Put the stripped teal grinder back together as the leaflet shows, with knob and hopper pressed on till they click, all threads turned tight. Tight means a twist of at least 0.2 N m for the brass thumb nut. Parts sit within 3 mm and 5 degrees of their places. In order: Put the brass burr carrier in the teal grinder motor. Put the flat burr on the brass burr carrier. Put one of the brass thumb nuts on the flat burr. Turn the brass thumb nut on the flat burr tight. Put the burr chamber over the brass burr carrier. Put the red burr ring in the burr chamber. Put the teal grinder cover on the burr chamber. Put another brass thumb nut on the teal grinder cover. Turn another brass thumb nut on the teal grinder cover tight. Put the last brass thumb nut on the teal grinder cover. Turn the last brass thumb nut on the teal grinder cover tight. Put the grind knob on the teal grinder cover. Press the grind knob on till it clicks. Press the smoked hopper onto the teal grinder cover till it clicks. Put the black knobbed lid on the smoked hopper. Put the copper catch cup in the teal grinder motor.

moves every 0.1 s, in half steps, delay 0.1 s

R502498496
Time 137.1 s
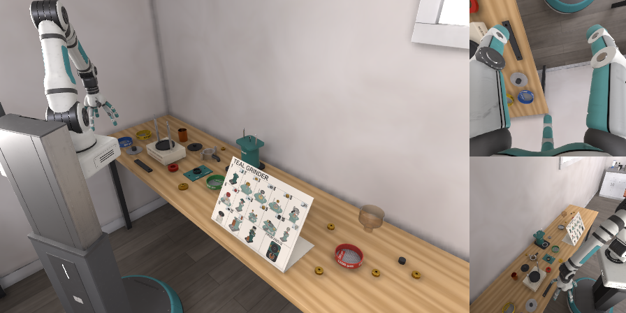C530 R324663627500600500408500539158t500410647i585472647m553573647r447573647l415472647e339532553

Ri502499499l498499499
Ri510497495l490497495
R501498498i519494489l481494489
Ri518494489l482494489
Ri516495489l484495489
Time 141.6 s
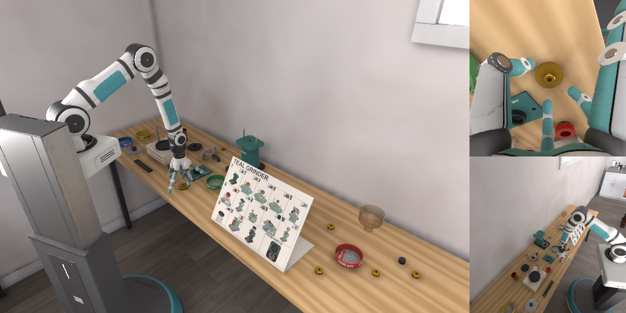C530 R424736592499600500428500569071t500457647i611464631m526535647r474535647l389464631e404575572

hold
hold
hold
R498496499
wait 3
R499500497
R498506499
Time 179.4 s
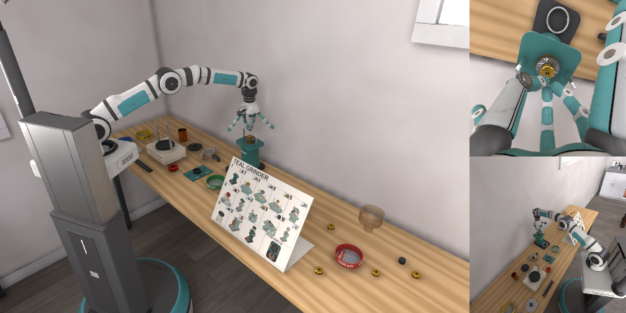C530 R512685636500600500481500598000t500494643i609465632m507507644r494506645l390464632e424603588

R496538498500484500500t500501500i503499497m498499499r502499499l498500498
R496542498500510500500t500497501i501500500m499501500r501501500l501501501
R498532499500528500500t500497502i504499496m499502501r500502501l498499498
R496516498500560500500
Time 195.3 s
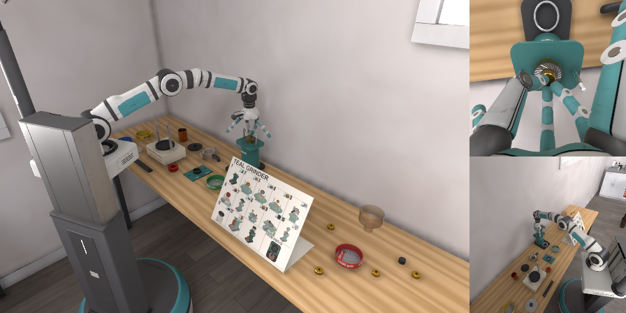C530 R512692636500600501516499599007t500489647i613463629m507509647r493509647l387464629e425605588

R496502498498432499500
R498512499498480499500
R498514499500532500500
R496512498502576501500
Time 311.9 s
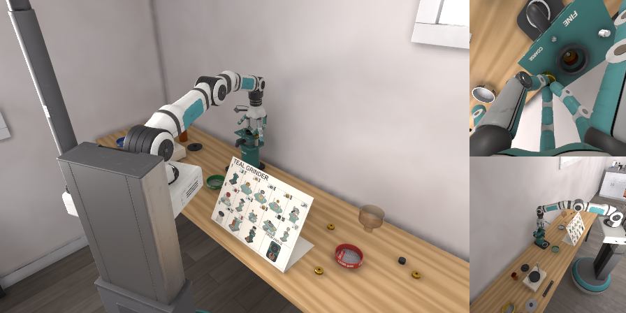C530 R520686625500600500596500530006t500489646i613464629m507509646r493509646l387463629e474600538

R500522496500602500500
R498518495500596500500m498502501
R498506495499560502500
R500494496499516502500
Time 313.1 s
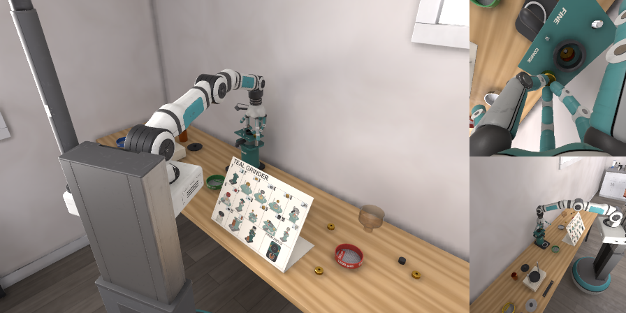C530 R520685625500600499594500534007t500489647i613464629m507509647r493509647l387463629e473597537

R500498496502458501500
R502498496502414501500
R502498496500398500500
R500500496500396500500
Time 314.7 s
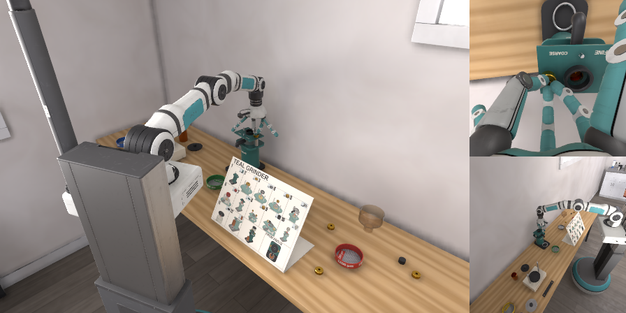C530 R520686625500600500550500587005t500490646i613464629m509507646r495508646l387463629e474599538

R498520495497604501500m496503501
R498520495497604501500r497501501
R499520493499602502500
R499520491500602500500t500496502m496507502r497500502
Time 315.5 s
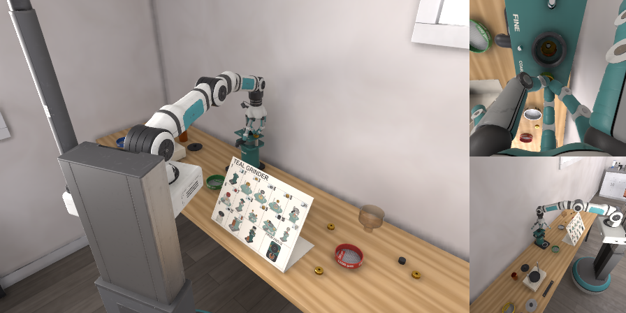C530 R520686625500600500593500462003t500491645i613464629m508506646r496509646l387463629e474599538

R499488493500492500500t500489502m502507501r494505501
R500490496500478500500t500490501m506506500r496508500
R500494496500472500500t500492499m508507500r496509499
R500498496500470500500t500494499m507507500r496508500
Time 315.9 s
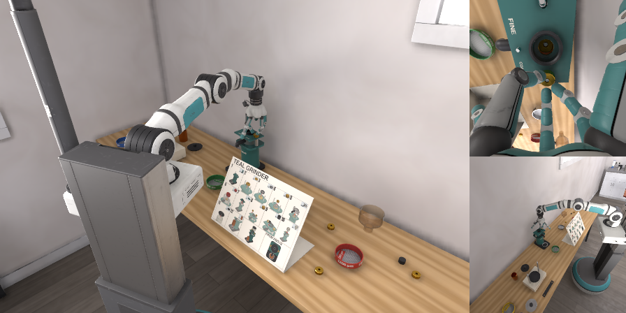C530 R520684625500600500594500467019t500480648i613464629m508513647r489512647l387463629e474597537

R499498497500470500500t500497499
R499500497500470500500
R500498496500470500500
R500496496502470501500
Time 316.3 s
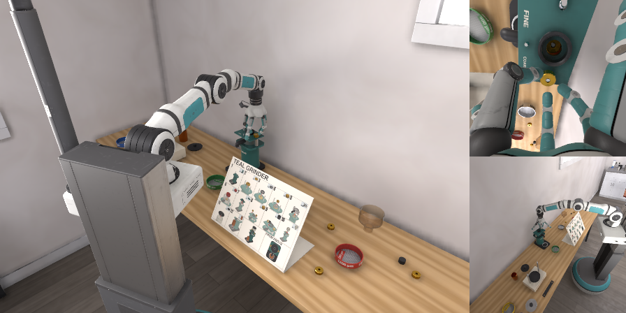C530 R520685625500600499599500489034t500475647i613464629m515520647r485520647l387463629e473597537

R500498496502470501500
R500502496500472500500
R499510497500482500500
R499520497
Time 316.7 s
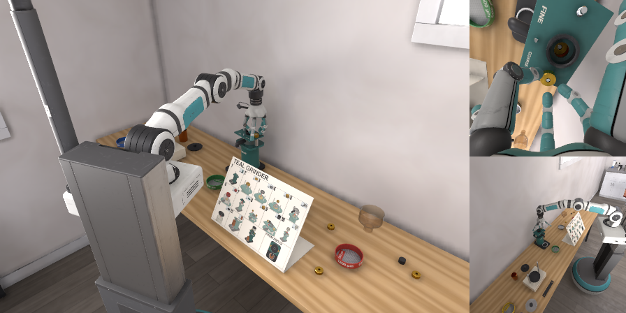C530 R520685625500600500599500513034t500475647i613464629m515520647r485520647l387463629e474597537

R500520496
R502512496
hold
R500500496
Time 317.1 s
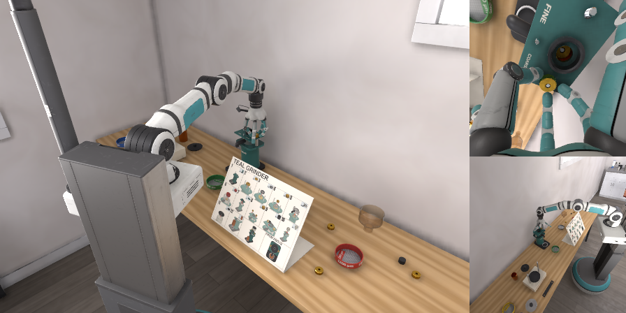C530 R520689625500600500599500514034t500475647i613464629m515520647r485520647l387463629e474599538

Rt500502500m499498500r502498500
Rt500505500m497496500r504496500
Rt500505500r504495500
Rt500505500m496496500r503495500
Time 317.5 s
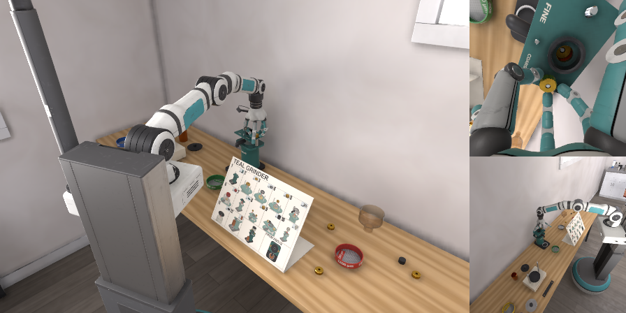C530 R520689625500600500599500514028t500478647i613464629m514518647r487518647l387463629e474599538

Rt500504498i500500501m498497498r502497498
Rt500516491i497501503m491488492r509488492l503501502
Rt500526482i494502505m486480485r514481484l505502505
R499498497t500529479i492503507m484478482r516478482l506502505
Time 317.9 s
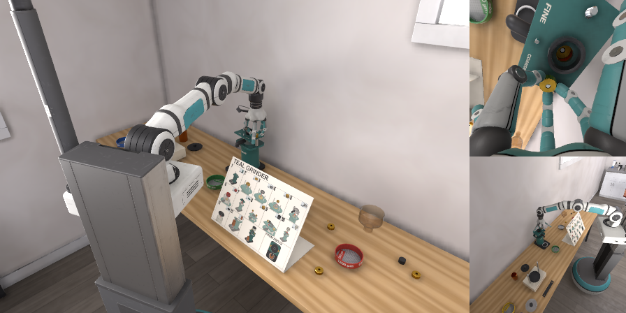C530 R520689625500600500599500514021t500481646i611464631m511516646r489515646l389464631e474599538

R499496497500502500500t500530478i494502505m483477481r516478481l506502505
R501496498500520500500t500529478i496501503l508502506
R501496498500538500500m483477481l504501503
R499496497500546500500i498500501l501500501
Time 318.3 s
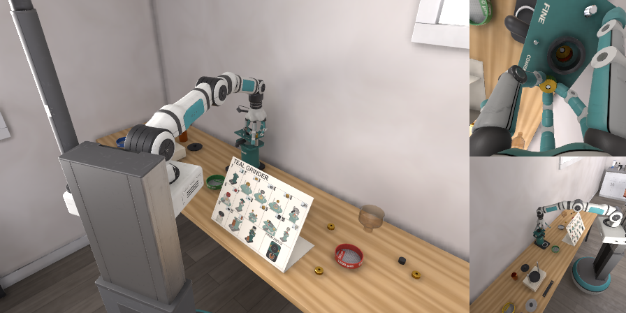C530 R520689625500600500600500504020t500482645i601467639m512515645r490514645l400468640e474600538

R499496497500546500500
R501496498501546498500m481479481r513476482l499500499
R501496498501544498500m479480481r511474482
R501496498500528500500
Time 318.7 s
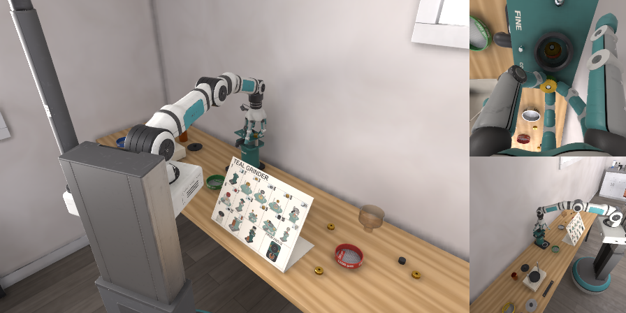C530 R519689625500600499596500471020t500483645i596468642m514513645r494516645l401468640e474599538

Rl503501502
hold
Rm478481480r510473481l504501502
hold
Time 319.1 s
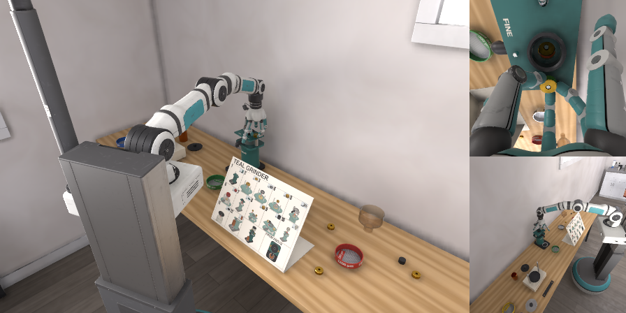C530 R519689625500600499593500463020t500483645i596469643m514513645r494516645l402468641e474600538

R502496496502486501500
R502496496502474501500t501522486i503499498m484484487r510481487l501500501
R502496496500480500500t500508496i501500499m494494496r503493496l500500501
Rt500500499i501500500m501499500r501501500l499500500
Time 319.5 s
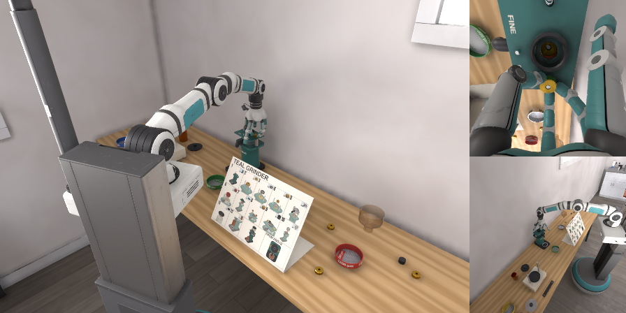C530 R520689625500600500597500475020t500482645i596469643m512514645r492516645l405469643e474600538

Rt500500499m502500500
Rt500500499r501501499l498499498
Rm501500499r501501499l498499498
Rt500498500i502499499m502503500r498503500l496499497
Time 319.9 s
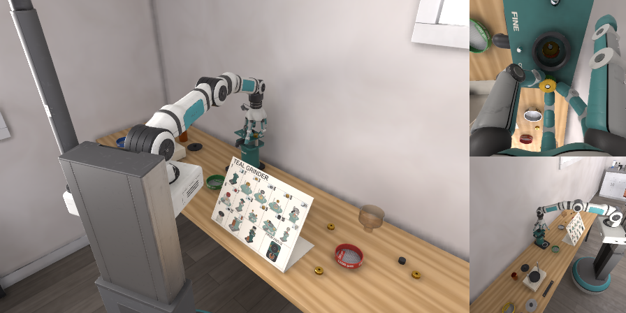C530 R520689625500600499597500476024t500479645i596469642m514515646r492518645l406469644e474600538

Rt500494500i507498495m503506500r494506500l494498496
Rt500493501i509497494m502506501r494504501l487496491
Rt500495501i509497493r495502501l488496492
R499498497500496500500t500499501i506498495m500503501l485495488
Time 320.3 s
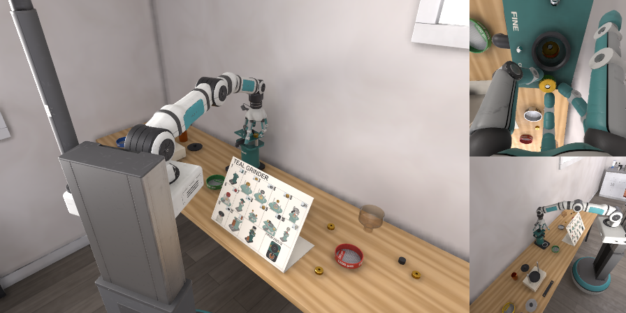C530 R520689625500600499597500476036t500473646i602467638m517520646r487522646l400468640e474600538

R499498497500478500500i506498495r498500501l491497493
R499498497500460500500i507498494m499500500r500499500l493498493
R500496496502450501500t500502499m498498499r501498499
R500498496502452501500t500512494i501500499m493491495r506491495l499500499
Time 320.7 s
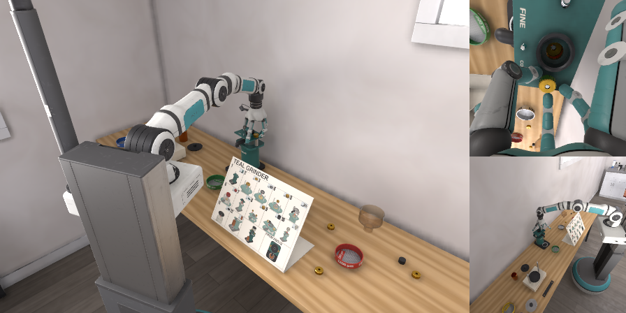C530 R520689625500600499600500491038t500473646i610464632m516522647r485522647l390464632e474600538

R500498496500470500500t500501500i501500499m499500500r500499500l497499497
Rt500508497i499500500m495494497r504494497l498499498
Rt500514493i496501504m492490494r508489494l501500500
Rt500515492i494502505m492489493l504501503
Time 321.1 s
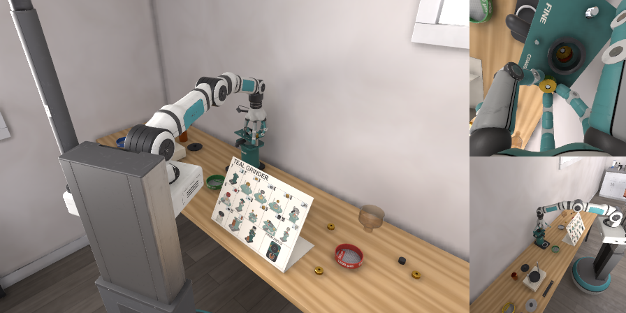C530 R520689625500600500599500514027t500479644i611464631m513518645r487517644l391465633e474600538

Rt500522485i494502505m488483488r512483488l504501503
Rt500525481i494502505m486481485r514481485l503501502
R499498497t500526481i494502505m486480485r514480485l501500501
R499500497500504500500i494502504m486481485
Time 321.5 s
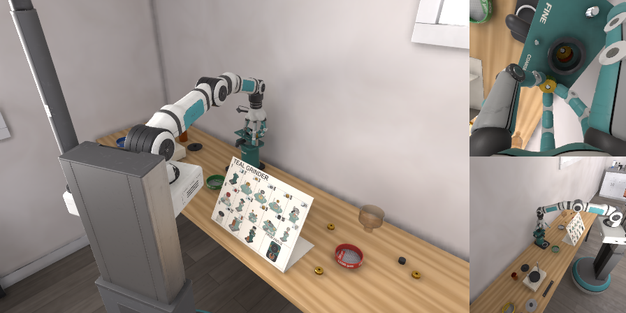C530 R520689625500600499599500514020t500482643i605466636m511515643r490515643l400467640e474600538

R500500496500520500500t500525482i495502504l499500499
R500500496500536500500
R501500498500546500500i497501502m484481485
R501500498500548500500i500500499m482482485r512480486
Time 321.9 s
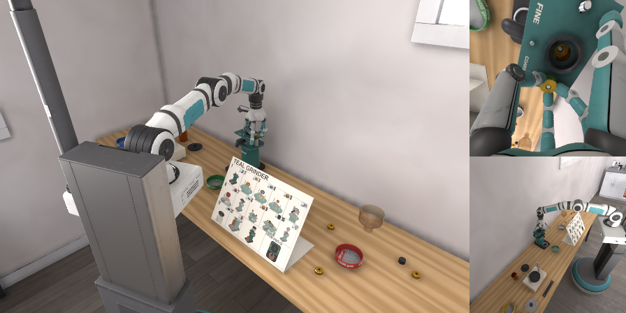C530 R520689625500600499600500496020t500482643i599468641m514513643r492515643l403469642e474600538

R500500500503548499500
R501500498501544498500i499500501m480484484r509479486
R500500496500528500500i494502503m481486485r510478484
Ri495502503m480487485r509477484
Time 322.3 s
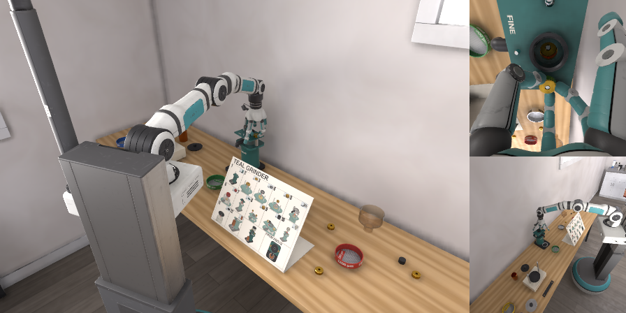C530 R520689625500600500594500467020t500482643i599468640m514511643r493516644l404469643e474600538

Ri499500500r508476484
Rt501525482i498501501m479488485
R500498496500498500500
R500496496500486500500t501525482m478488485r507475484
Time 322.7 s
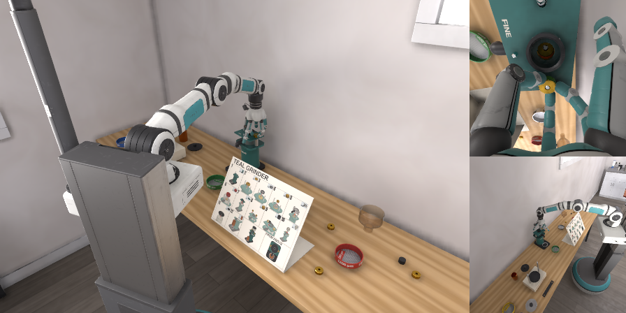C530 R520689625500600500593500463020t500482643i593470643m514511643r493517644l405469643e474600538

R500496496500474500500t501519488m486488490r508483489l497499498
R500494496500480500500t500507496i501500500m494496497r503493497l499500499
Rt500499500i501499499m501499500r501501500l499500500
Rm501500500
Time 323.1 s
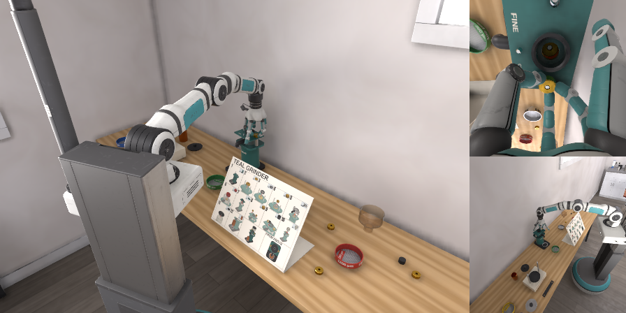C530 R520689625500600499597499476021t500481643i593470644m514512644r491517644l406470644e474600538

Rt500500499m501500499r501501499l498499499
R500498496t500500499
Rt500498500i504499498m501503500r498502500l497499498
hold
R500496496502496501500
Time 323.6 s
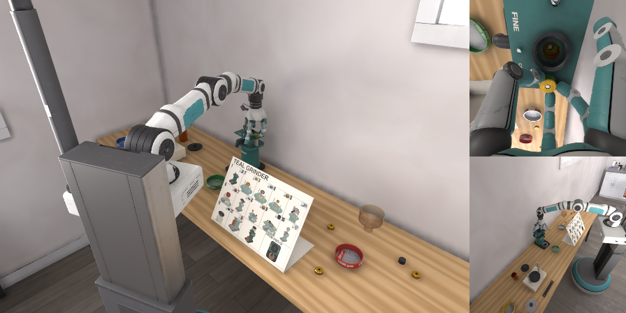C530 R520689625500600499597500476027t500478643i594469643m516514644r491519644l404469643e474599538

R500498496502480501500t500498501i507498495m500503501r497502501l493498495
R499498497500460500500t500496503i517494487m499505502r495500502l484494487
R501498498500450500500t500497502m498504501r497499501
R499498497500452500500t500510495i506498495m493494496r504491496l491497492
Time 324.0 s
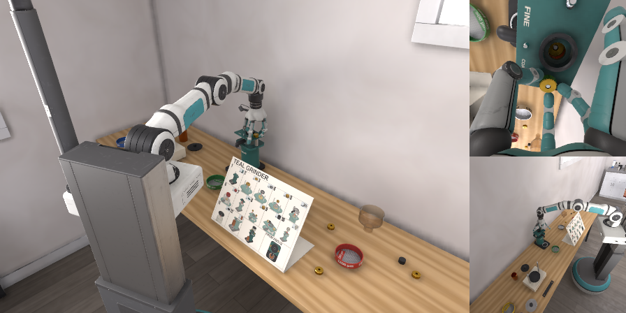C530 R520689625500600500600500501033t500475646i609464632m515519645r486520646l393465634e474599538

R500498496500470500500t500500501i504499497m500502501r499500501l495499495
Rt500508497i499501501m496495498r504494497l498500499
Rt500512494i495502504m494491495r506491495l501500501
Rt500516490i494502505m491487492r509487492l504501503
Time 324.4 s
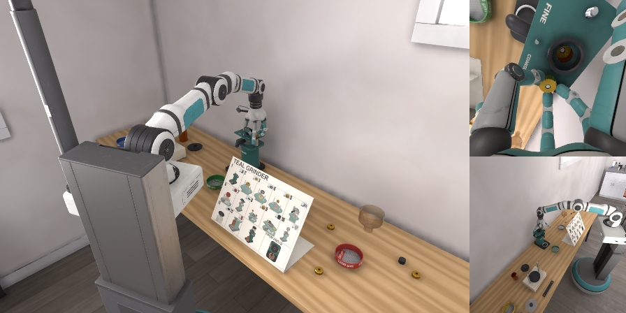C530 R520689625500600500599500514022t500481644i610465632m511516644r489515644l391465633e474599538

Rt500524484i494502505m487482487r513482487l506502505
Rt500525482i494502505m486481486r514480485l506502505
R499498497t500526482i494502504l506502505
R499500497500504500500i494502504m486481485l504501503
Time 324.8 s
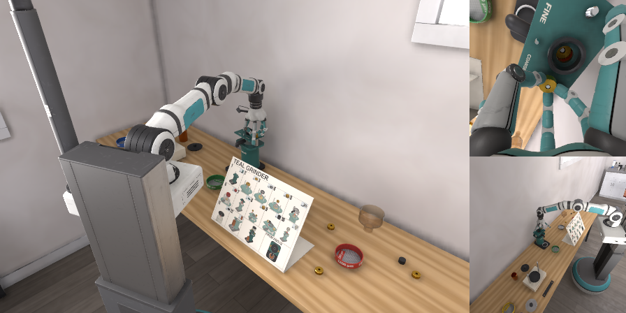C530 R520689625500600500599500514020t500482643i602467638m511515643r490515644l398467638e474599538

R499502497500520500500i493502504
R500502496500536500500i493502504r513480484
R501500498500546500500i493502504
R501500498500548500500i493502503m483482485r511479485
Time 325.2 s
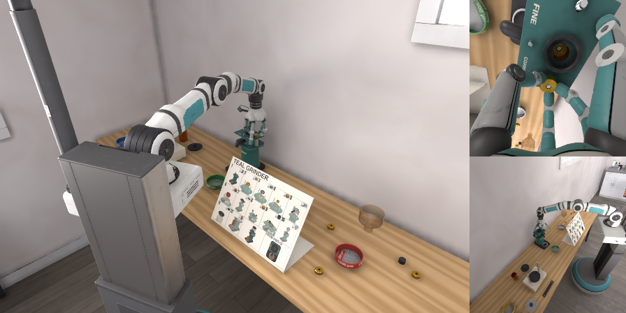C530 R520689625500600500600500496020t500482643i595469642m513513644r492515643l400467640e474599538

R501500498500548500500
R500500500500546500500m480484484
R502500501502530501500i499500501m479484484r509479486
hold
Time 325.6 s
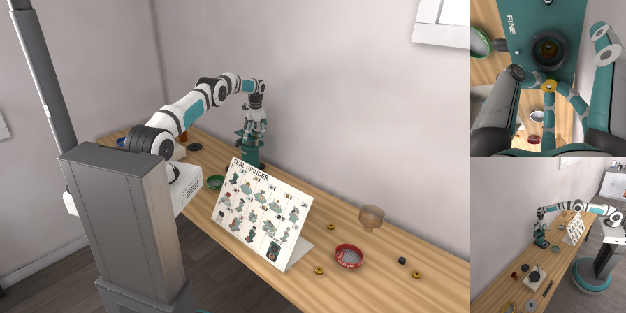C530 R519689625500600500594500465020t500482643i589471645m514512643r492516643l400467640e474600538

Rm480486485r510477484
hold
R500500496500498500500
R500498496500486500500
R500496496500474500500t500520487m487488490r509483489
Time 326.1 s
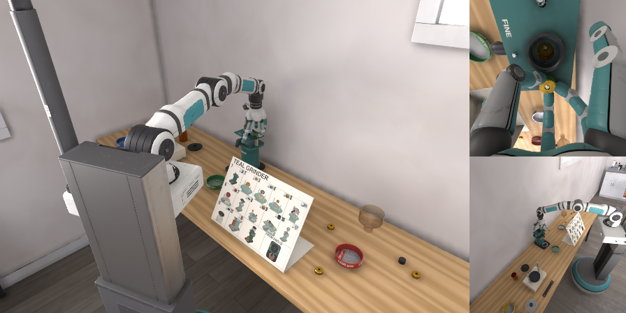C530 R520689625500600500594500465019t500482643i589471645m513512643r491516644l400467640e474600538

R500496496500480500500t500507496m495496497r504494497
Rt500499500m501499500r502500500
Rm501500500r502501500
Rt500500499m501500499r501501499
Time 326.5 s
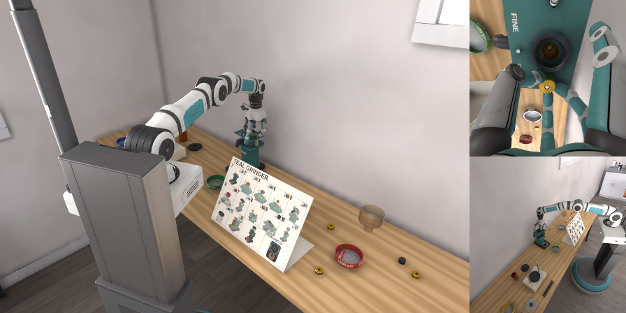C530 R520689625500600500597500476022t500481644i589471645m513513644r489516645l400467640e474600538

R500498496t500500499
Rt500500499m501501499r500501499
hold
R500498496500496500500r500501500
R500498496500478500500
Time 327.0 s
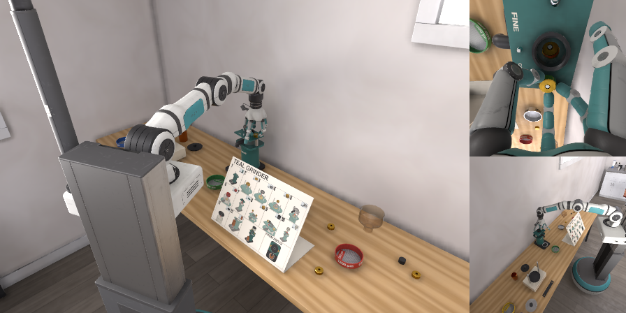C530 R520689625500600500597500477026t500479643i589471645m515515643r489518644l400467640e474599538

R499498497500460500500t500494503i524492484m500506504r496502503l487496489
R499498497500450500500t500499501i523493485m498504502r498499501l488496490
R500498496500452500500t500512494i513496491m492493496r505490495l493498494
R500496496500470500500t500525485i500500499m486482487r513481487l502501501
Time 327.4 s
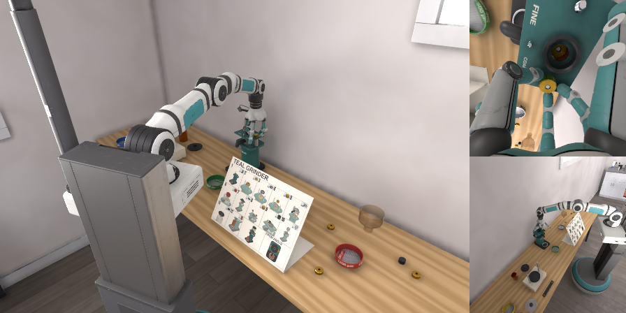C530 R520689625500600499600500506029t500477645i609465633m514519645r487518645l390464632e474600538

Rt500496502i504499496m501502501r498502501l497499497
Rt500502499i502500499m498497499r502498499l500500499
Rt500511494i496501503m494491495r507492495l504502503
Rt500523485i494502505m488482487r513483487l506502505
